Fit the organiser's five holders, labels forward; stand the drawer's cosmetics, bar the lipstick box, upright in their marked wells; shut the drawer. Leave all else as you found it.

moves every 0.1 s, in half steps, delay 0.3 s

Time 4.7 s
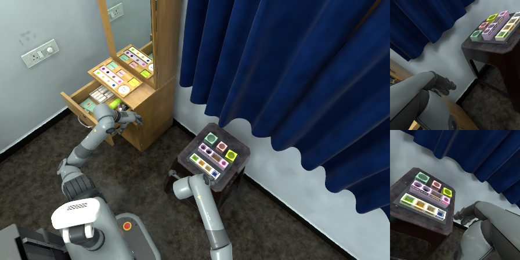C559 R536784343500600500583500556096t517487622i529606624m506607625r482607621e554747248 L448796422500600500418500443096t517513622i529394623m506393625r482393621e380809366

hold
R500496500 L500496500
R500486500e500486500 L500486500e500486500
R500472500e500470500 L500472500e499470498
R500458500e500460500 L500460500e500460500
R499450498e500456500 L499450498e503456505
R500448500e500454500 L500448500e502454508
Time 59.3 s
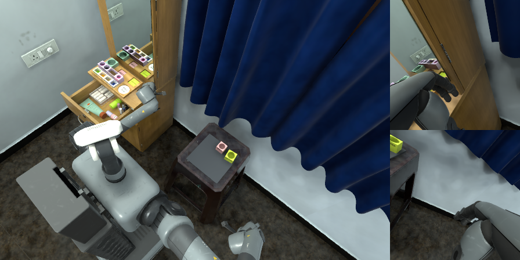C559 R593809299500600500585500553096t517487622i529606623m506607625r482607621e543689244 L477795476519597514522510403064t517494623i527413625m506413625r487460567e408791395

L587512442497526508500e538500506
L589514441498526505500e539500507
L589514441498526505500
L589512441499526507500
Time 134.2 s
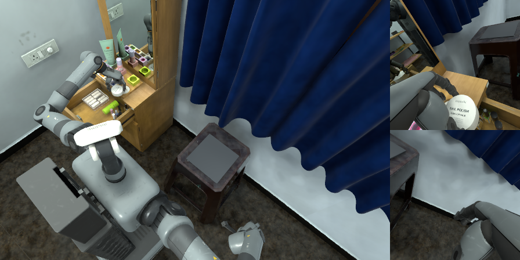C559 R593809299500600500585500553096t517487622i529606623m506607625r482607621e543689244 L423791484503598480404497473040t516493624i527418625m506455563r486457556e365753405

hold
L503502501
hold
hold
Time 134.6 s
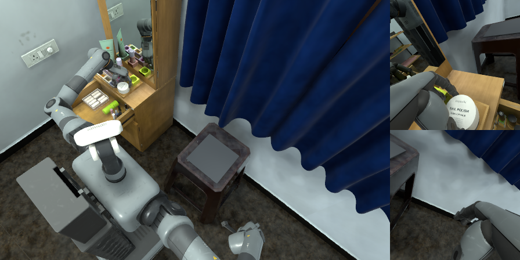C559 R593809299500600500585500553096t517487622i529606623m506607625r482607621e543689244 L428795492503598480403498475040t516493624i527418625m506455563r486457556e373752415

L499498503499500503500
L498498505497500504500
L498502505
L498506501
L500508500
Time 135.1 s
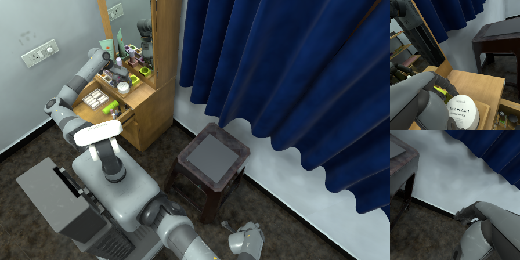C559 R593809299500600500585500553096t517487622i529606623m506607625r482607621e543689244 L428795493502598480403497475040t516493624i527418625m506455563r486457556e374752416

L500510500
L500512500
L500510500
L500506500
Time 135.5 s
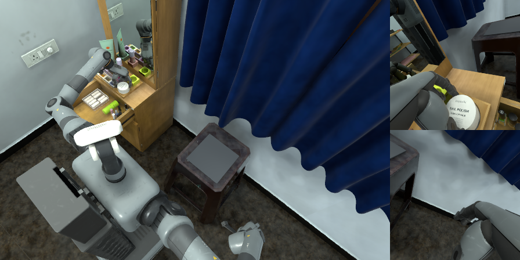C559 R593809299500600500585500553096t517487622i529606623m506607625r482607621e543689244 L427796493501598479403496475040t516493624i527418625m506455563r486457556e374752416

hold
hold
Lt501493500i499507499
Lt500499500i500501500
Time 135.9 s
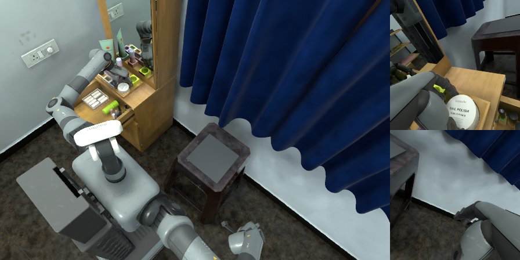C559 R593809299500600500585500553096t517487622i529606623m506607625r482607621e543689244 L427798493501598479403496475040t516493623i527418625m506455563r486457556e375753416

Lt500501500i500499500
Lt500502500i500498500
Lt500502500i500498500
Lt500503500i500497500
Lt500504500i500497500
Lt500502500i500496500m500501505r500502504
Lm500500506r500501505
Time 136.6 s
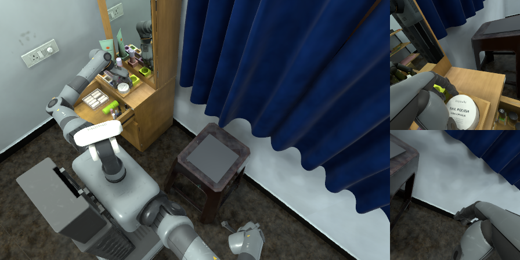C559 R593809299500600500585500553096t517487622i529606623m506607625r482607621e543689244 L427798493501598479403496475046t516496623i527414625m506455563r486457556e375753416

Lt501499500m500500506r500501505
L500492500i500499500m500500506r500501506
L501474502m500500505r500501505
L496462495504506500500m500501505r500501505
L485458483510514497500e477482485
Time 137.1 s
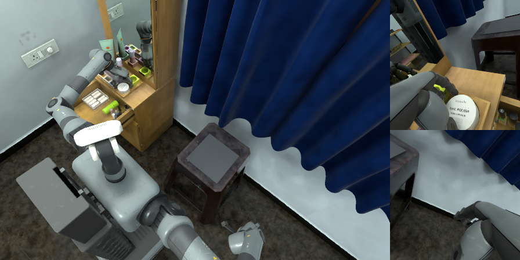C559 R593809299500600500585500553096t517487622i529606623m506607625r482607621e543689244 L427797493501598479403496475048t517497623i527411625m506456570r487459562e374753416

L463468465513520494500
L442486450516524492500
L430510443521526492500
L424530446521526492500
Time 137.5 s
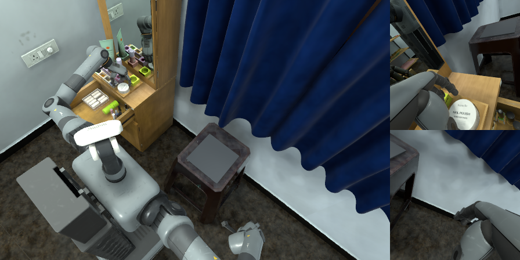C559 R593809299500600500585500553096t517487622i529606623m506607625r482607621e544689244 L425790491501599484402498481047t517497624i527410625m506457575r487460567e372751415

L424546455518528491500
L429560464518528491500
L438570473519528493500
L445576478519526493500
